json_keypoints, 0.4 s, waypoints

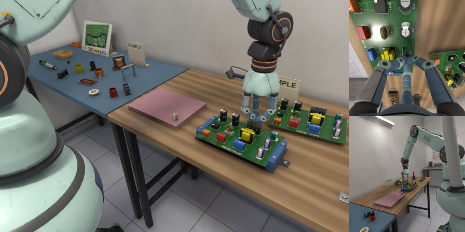R 504 -133 78, 1 0 -100, 95 -31 1, 0, tips 0 -5 146, 5 4 146, -6 4 146. Base. Camera -7 -439 467, 49 67 -55, 78 -62 -6
{"arm": {"points": [503.5, -132.5, 197.9, 494.6, -129.4, 77.9, 513.6, -135.7, 78.0], "thumb": [0.0, -5.3, 145.8], "index": [5.2, 3.9, 145.9], "middle": [-5.7, 4.0, 145.8]}, "base": [0.0, 0.0, 0.000]}

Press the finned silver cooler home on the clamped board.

{"arm": {"points": [504.0, -133.1, 199.6, 474.9, -123.7, 79.6, 533.0, -143.1, 79.7], "thumb": [0.0, 22.7, 125.8], "index": [-28.6, -17.0, 113.7], "middle": [26.4, -15.0, 114.4]}, "base": [0.1, -0.1, 0.000]}
